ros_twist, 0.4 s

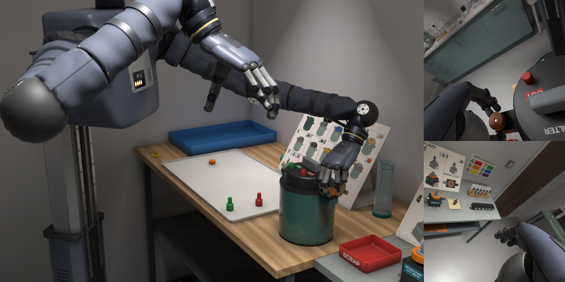R 448 -279 1361, 0 0 -100, 100 0 0, 96, tips 15 -12 123, 21 106 124, 4 106 125, -13 107 122, -28 104 102. L 586 170 1035, 0 0 -100, 52 85 0, 31, tips 13 -24 124, 24 -71 126, 6 -69 125, -10 -43 56, -22 -41 51. Base. Camera 666 -1116 1578, -29 91 -31, 95 31 -1

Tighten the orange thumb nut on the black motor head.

right_twist: {linear: {x: 0.000, y: 0.000, z: 0.000}, angular: {x: 0.00, y: 0.00, z: 0.00}}
right_gripper: {position: 0.096}
right_thumb: {thumb_x: 0.000, thumb_y: 0.000, thumb_z: 0.000}
right_index: {index_x: 0.000, index_y: 0.000, index_z: 0.000}
right_middle: {middle_x: 0.000, middle_y: 0.000, middle_z: 0.000}
right_ring: {ring_x: 0.000, ring_y: 0.000, ring_z: 0.000}
right_little: {little_x: 0.000, little_y: 0.000, little_z: 0.000}
left_twist: {linear: {x: 0.000, y: 0.004, z: -0.003}, angular: {x: 0.00, y: -0.01, z: 1.51}}
left_gripper: {position: 0.032}
left_thumb: {thumb_x: 0.003, thumb_y: 0.003, thumb_z: 0.000}
left_index: {index_x: 0.000, index_y: 0.003, index_z: 0.000}
left_middle: {middle_x: 0.000, middle_y: -0.002, middle_z: 0.000}
left_ring: {ring_x: 0.000, ring_y: 0.007, ring_z: 0.014}
left_little: {little_x: -0.002, little_y: 0.000, little_z: 0.006}
cmd_vel: {linear: {x: 0.000, y: 0.000}, angular: {z: 0.000}}
